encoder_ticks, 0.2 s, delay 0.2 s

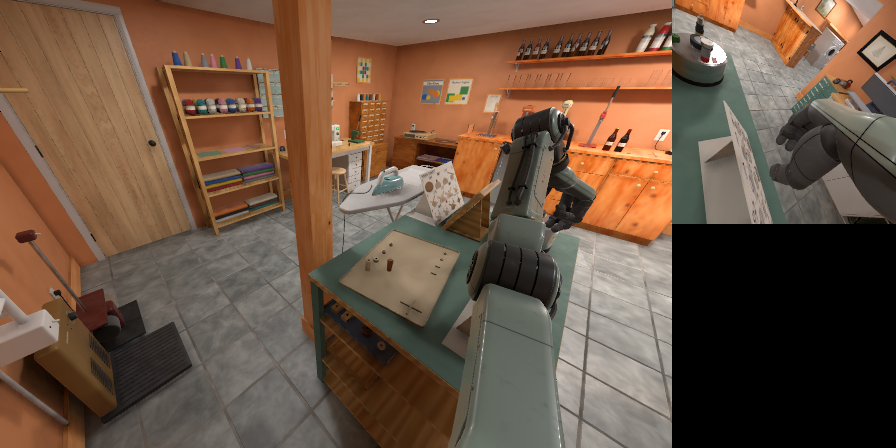R joints -46 90 38 -33 -106 46, 688 488 360, 0 0 -100, 96 -27 0, 34, tips 19 30 149, 31 83 151, 8 83 150, -13 48 80. Torso joints 454. Base. Head 78 30. Camera 48 90 660, 18 85 -50, 98 -21 0
1525,3075,2478,1668,848,2570,34,19,30,149,31,83,151,8,83,150,-13,48,80,454,0,0,2048,2935,2389

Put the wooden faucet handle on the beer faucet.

1529,3077,2473,1673,851,2570,35,20,29,149,31,83,150,8,83,150,-13,48,80,454,-15,0,2071,2934,2389
